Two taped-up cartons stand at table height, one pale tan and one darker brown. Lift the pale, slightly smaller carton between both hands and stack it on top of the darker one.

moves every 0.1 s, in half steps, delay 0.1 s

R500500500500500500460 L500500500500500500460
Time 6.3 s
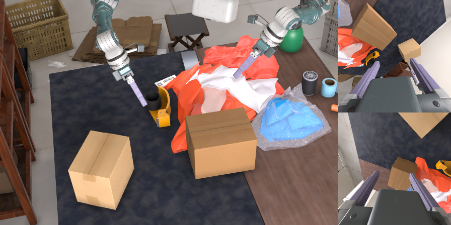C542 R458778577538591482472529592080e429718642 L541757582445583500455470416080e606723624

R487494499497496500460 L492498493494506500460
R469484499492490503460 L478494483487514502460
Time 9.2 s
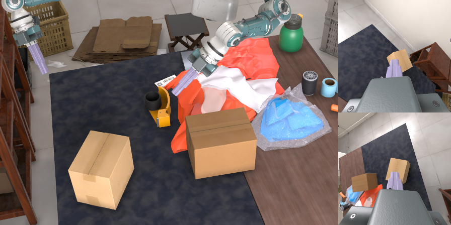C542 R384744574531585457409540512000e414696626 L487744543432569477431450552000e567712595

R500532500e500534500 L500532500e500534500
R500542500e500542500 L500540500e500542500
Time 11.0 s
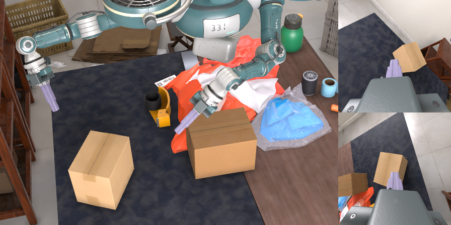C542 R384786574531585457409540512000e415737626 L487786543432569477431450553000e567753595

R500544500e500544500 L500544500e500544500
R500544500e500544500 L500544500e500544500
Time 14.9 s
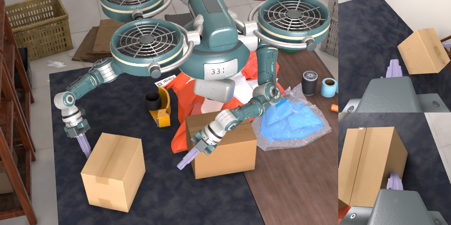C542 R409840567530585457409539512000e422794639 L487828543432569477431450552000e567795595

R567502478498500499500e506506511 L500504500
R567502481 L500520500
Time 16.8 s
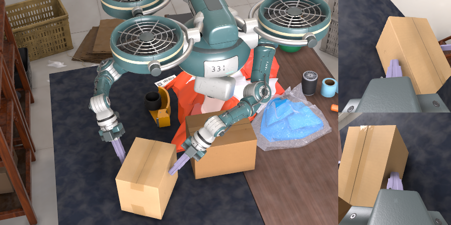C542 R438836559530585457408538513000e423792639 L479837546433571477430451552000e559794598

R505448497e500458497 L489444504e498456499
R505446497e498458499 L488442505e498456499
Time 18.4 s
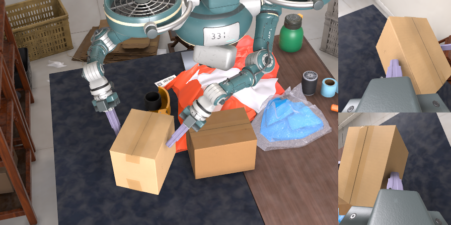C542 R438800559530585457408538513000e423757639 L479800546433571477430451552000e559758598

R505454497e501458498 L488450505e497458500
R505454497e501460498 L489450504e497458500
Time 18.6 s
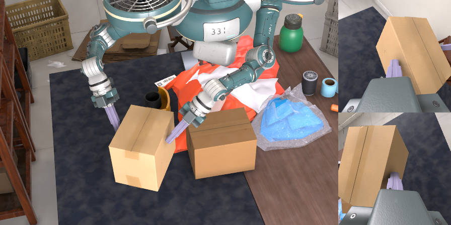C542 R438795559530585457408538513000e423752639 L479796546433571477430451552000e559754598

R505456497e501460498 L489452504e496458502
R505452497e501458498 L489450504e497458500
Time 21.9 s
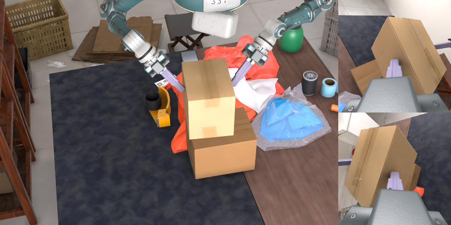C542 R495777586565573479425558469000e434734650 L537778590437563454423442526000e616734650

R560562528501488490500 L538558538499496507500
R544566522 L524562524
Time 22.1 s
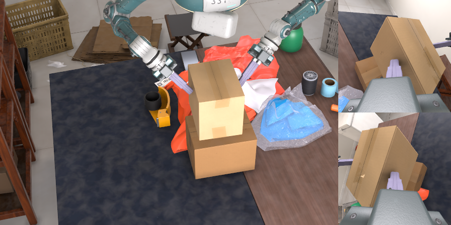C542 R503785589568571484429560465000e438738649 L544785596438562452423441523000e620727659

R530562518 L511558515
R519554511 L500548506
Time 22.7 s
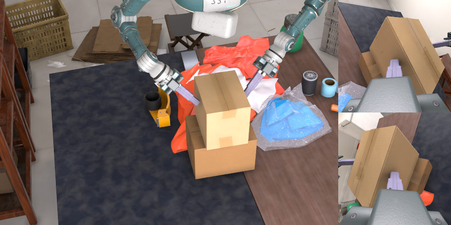C542 R506799591570570484430562464000e443741650 L547799599437561452424440524000e618729658

R510508504 L491506498
L491504498
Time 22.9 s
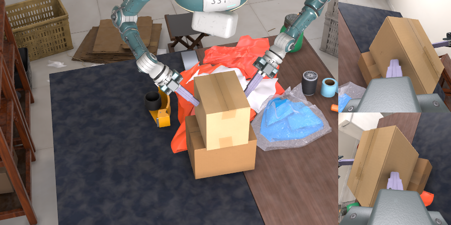C542 R506799591570570484430562464000e443741650 L547799599437561452424440524000e618730657

hold
hold
hold
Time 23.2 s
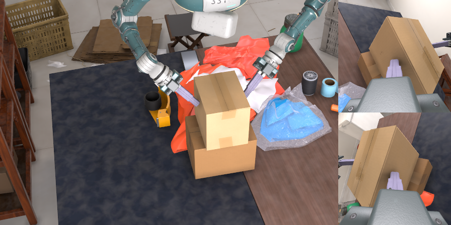C542 R506799591570570484430562464000e443741650 L547799599437561452424440524000e618730657

R492504501500498500540 L511502502500500500540
R471502496500498500540 L532500506500500500540
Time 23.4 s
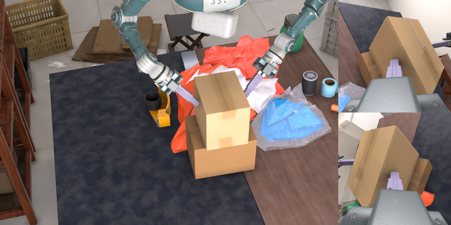C542 R505799592570569485431562464000e443741650 L547799599437560452424439524000e619729657

R445496490500500500540 L556492509500500500540
R428484488500500500540 L570480511500500500540
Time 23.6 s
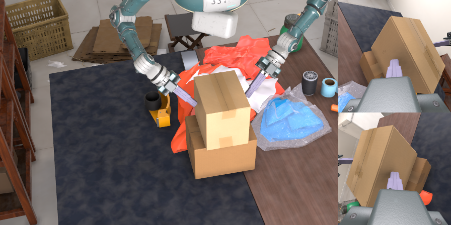C542 R501799591570569485431562463000e440739649 L552799600437560452424439524005e621725656

R427470489502500501540 L572470512500500500540
R435462489502500501540 L565460511500500500540
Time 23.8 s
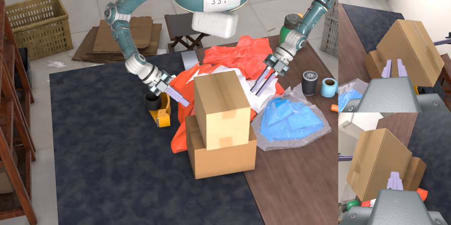C542 R493796590570569485431562464000e435736649 L560796601437561452424440524023e626718655

R451458492500500500540 L549458508502500501540
R466460494500500500540 L534460506502500501540
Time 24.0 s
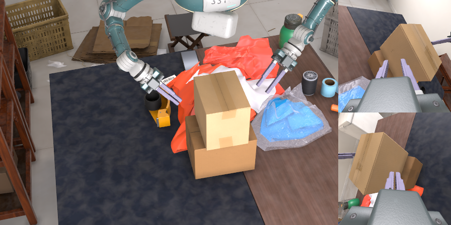C542 R487791589570570485431562464013e432732649 L566791602437561452424439523041e628711654

R477466496500500500540 L520466504500500500539
R484474497500500500540 L514474502
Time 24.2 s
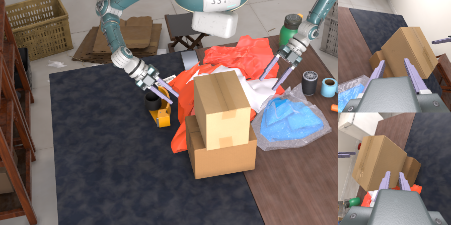C542 R485788588570570485431562464031e430730649 L568788602437561452424439523059e629706655

R493486499500500500540 L507486501
R498496499500500500540 L503494500
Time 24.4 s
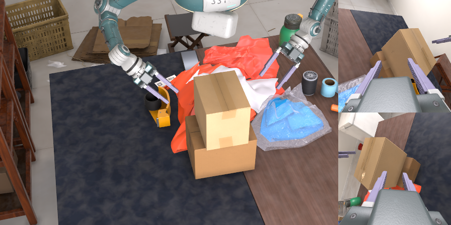C542 R484786588570570485430562464049e429729649 L569786602437561452424440523077e629704655

hold
hold
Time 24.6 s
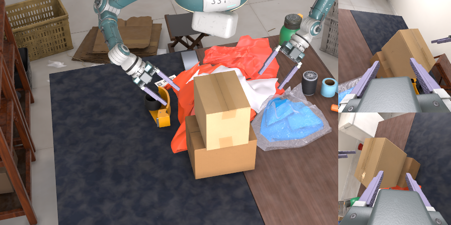C542 R484786588570570485431562464067e429729649 L569786602437561452424439523080e629704656

hold
hold
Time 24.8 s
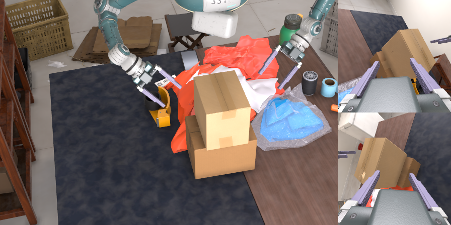C542 R484786588570570485431562464080e429729649 L569786602437561452424439523080e629704655

hold
hold
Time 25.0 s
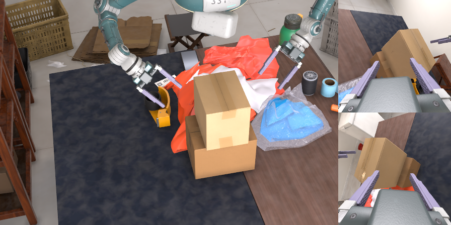C542 R484786588570570485431562464080e429729649 L569786602437561452424439523080e629704655

hold
hold
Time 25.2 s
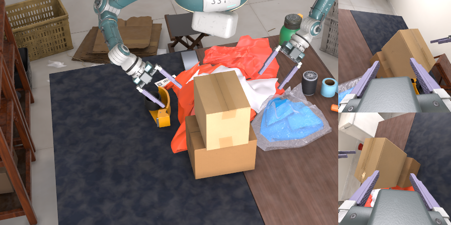C542 R484786588570570485431562464080e429729649 L569786602437561452424439523080e629704655

hold
hold
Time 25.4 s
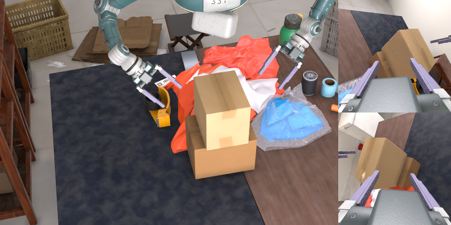C542 R484786588570570485431562464080e429729649 L569786602437561452424439523080e629704655

hold
hold
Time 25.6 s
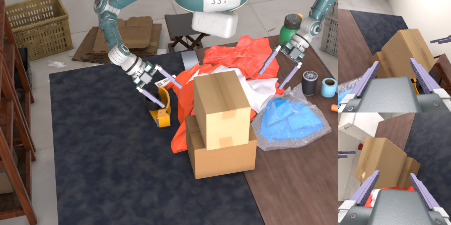C542 R484786588570570485431562464080e429729649 L569786602437561452424439523080e629704655

done
